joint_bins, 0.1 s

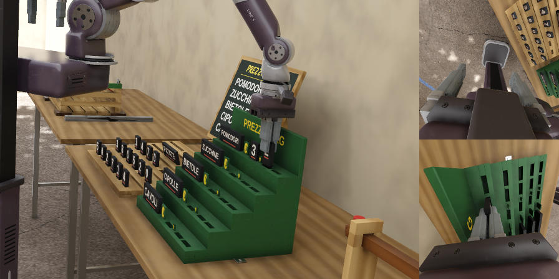R joints 85 53 0 89 0 37 -130, 104 -658 238, 0 -1 -100, -70 71 -1, 9. L joints -9 -10 14 121 0 55 9, 317 146 454, 0 0 -100, 0 -100 0, 94. Torso joints 871. Base. Camera -1201 -1001 545, 91 34 -22, 37 -92 9

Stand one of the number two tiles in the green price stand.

128 129 128 128 128 127 128 0 128 128 128 128 128 128 128 255 128 128 128 128
